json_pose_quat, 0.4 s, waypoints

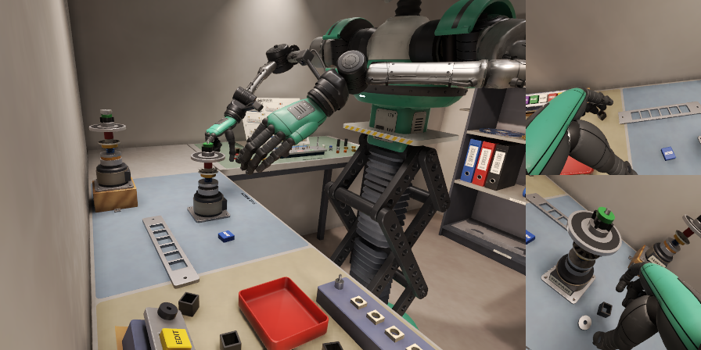R 453 -262 137, 2 10 -99, 99 17 4, 42, tips 15 4 124, 16 78 110, 6 44 75, -10 41 66, -22 39 59. L 506 134 252, 13 -47 -88, -97 -26 0, 96, tips 15 12 123, 21 -106 124, 4 -106 125, -13 -107 122, -28 -104 102. Base. Camera 798 660 408, -46 -83 -31, -88 47 5
{"right": {"position": [0.453, -0.262, 0.137], "rotation": [0.024, -0.644, -0.763, -0.047], "gripper": 0.042, "thumb": [0.015, 0.004, 0.124], "index": [0.016, 0.078, 0.110], "middle": [0.006, 0.044, 0.075], "ring": [-0.010, 0.041, 0.066], "little": [-0.022, 0.039, 0.059]}, "left": {"position": [0.506, 0.134, 0.252], "rotation": [0.150, 0.768, -0.590, 0.198], "gripper": 0.096, "thumb": [0.015, 0.012, 0.123], "index": [0.021, -0.106, 0.124], "middle": [0.004, -0.106, 0.125], "ring": [-0.013, -0.107, 0.122], "little": [-0.028, -0.104, 0.102]}, "base": [0.000, 0.000, 0.000]}

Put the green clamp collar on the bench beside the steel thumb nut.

{"right": {"position": [0.460, -0.251, 0.225], "rotation": [0.052, -0.790, -0.602, -0.108], "gripper": 0.025, "thumb": [0.017, 0.021, 0.107], "index": [0.016, 0.073, 0.108], "middle": [0.006, 0.044, 0.074], "little": [-0.021, 0.039, 0.059]}, "left": {"position": [0.506, 0.135, 0.252]}}
